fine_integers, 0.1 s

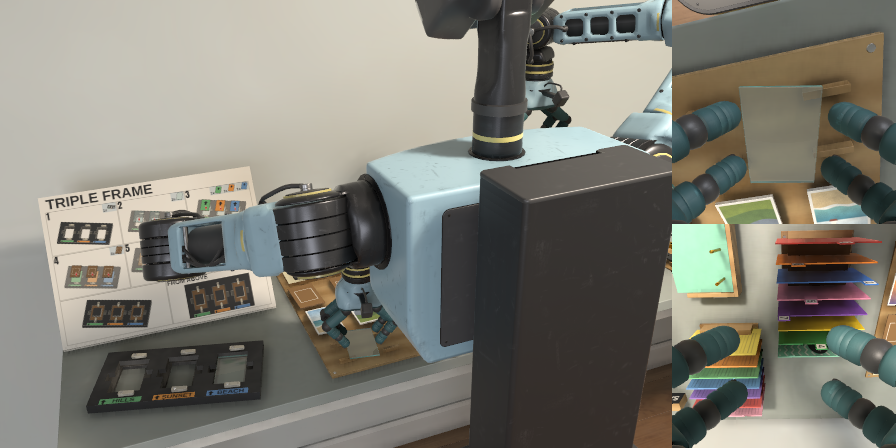R 399 -293 308, 0 0 -100, 0 100 0, 45, tips 19 -31 115, 19 30 114, -19 30 114, -19 -30 114. L 310 97 29, 0 0 -100, 21 98 0, 45, tips 19 31 115, 19 -30 114, -19 -31 115, -19 31 115. Base. Camera -619 423 726, 86 -27 -42, -32 -95 -5
39906,-29338,30769,4,-31399,-25,4482,1859,-3084,11481,1857,3018,11421,-1857,3018,11421,-1857,-3018,11422,31035,9711,2933,-3269,-31217,-73,4492,1857,3076,11459,1857,-3036,11447,-1857,-3062,11474,-1857,3061,11497,0,0,0

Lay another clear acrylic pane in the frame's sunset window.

39896,-29290,30784,4,-31397,-32,4520,1858,-3102,11486,1857,3041,11410,-1857,3041,11409,-1857,-3041,11410,31013,9616,2731,-3277,-31230,-1,4509,1857,3116,11487,1857,-3027,11456,-1857,-3053,11484,-1857,3055,11507,-3,2,-2
